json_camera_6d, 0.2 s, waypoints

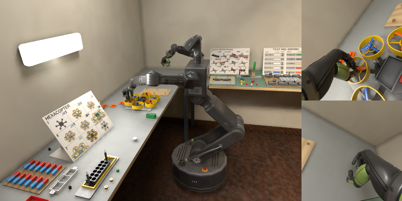R 155 -350 2256, 7 92 39, -77 -20 60, 11, tips 17 29 106, 18 65 108, 6 44 74, -10 40 66, -21 39 59. L -179 -11 1849, 3 90 44, 69 30 -66, 15, tips 15 -31 125, 23 -62 125, 6 -61 125, -10 -40 66, -22 -39 59. Base. Camera 1590, -8 -92 -39
{"right": {"position": [0.155, -0.350, 2.256], "rotation": [-0.630, 0.345, -0.696, -0.774, -0.202, 0.600], "gripper": 0.011, "thumb": [0.017, 0.029, 0.106], "index": [0.018, 0.065, 0.108], "middle": [0.006, 0.044, 0.074], "ring": [-0.010, 0.040, 0.066], "little": [-0.021, 0.039, 0.059]}, "left": {"position": [-0.179, -0.011, 1.849], "rotation": [0.726, -0.321, 0.608, 0.687, 0.298, -0.663], "gripper": 0.015, "thumb": [0.015, -0.031, 0.125], "index": [0.023, -0.062, 0.125], "middle": [0.006, -0.061, 0.125], "ring": [-0.010, -0.040, 0.066], "little": [-0.022, -0.039, 0.059]}, "base": [0.000, 0.000, 0.000]}

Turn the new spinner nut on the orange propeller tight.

{"right": {"position": [0.155, -0.350, 2.256], "rotation": [-0.636, 0.349, -0.688, -0.768, -0.201, 0.608], "gripper": 0.010, "thumb": [0.017, 0.029, 0.106], "index": [0.017, 0.065, 0.108], "middle": [0.006, 0.044, 0.073], "ring": [-0.010, 0.040, 0.066], "little": [-0.021, 0.039, 0.059]}, "left": {"position": [-0.178, -0.010, 1.849], "rotation": [0.367, -0.392, 0.843, 0.930, 0.134, -0.343], "gripper": 0.016, "thumb": [0.015, -0.031, 0.125], "index": [0.023, -0.062, 0.125], "middle": [0.007, -0.063, 0.126], "ring": [-0.010, -0.040, 0.066], "little": [-0.021, -0.039, 0.058]}, "base": [0.000, 0.000, 0.000]}
